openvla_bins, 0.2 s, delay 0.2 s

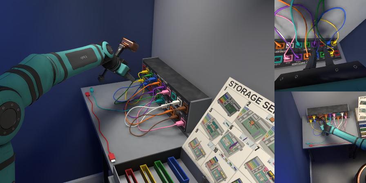R -36 -65 1127, 51 41 76, -67 -37 64, 24. Camera 641, 2 -88 -48

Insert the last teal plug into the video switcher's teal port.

104 127 143 129 102 114 55
